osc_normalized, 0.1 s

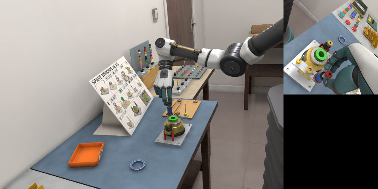R 492 -373 128, 0 0 -100, -2 100 0, 14, tips 14 32 124, 24 59 124, 6 62 125, -10 43 56, -22 42 51. Base. Camera 249 582 567, 33 -87 -37, -94 -31 -13

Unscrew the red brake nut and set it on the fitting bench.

[-0.001, -0.001, -0.003, 0.000, 0.001, -0.282, 0.64, 0.000, 0.000, 0.000, 0.000, 0.000, 0.000, 0.000, 0.000, 0.000, 0.000, 0.000, 0.000, 0.000, 0.000, 0.000, 0.000, 0.000, 0.000]
